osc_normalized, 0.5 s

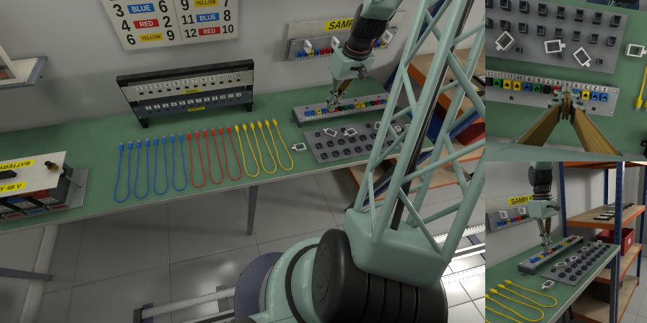R 666 -338 923, 0 0 -100, 0 100 0, 0. Base. Camera 46 196 1580, 53 -12 -84, -22 -98 0

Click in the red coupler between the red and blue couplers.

[0.004, 0.014, 0.161, 0.000, 0.000, 0.000, 1.00, 0.000, 0.000, 0.000]
